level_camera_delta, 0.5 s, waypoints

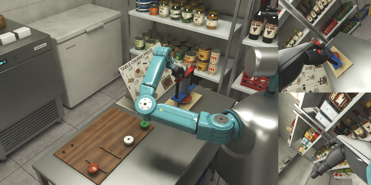R 651 444 1319, -81 -3 58, 58 2 81, 96, tips 15 -12 123, 21 106 124, 4 106 125. L 187 758 1146, 0 100 0, -66 0 -75, 0, tips 33 -78 95, 29 -110 122, 6 -41 64. Base. Camera 991, 0 59 81, 100 0 0

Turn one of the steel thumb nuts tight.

R500500500 L497500495500500500500t500500500i500501500m500500501
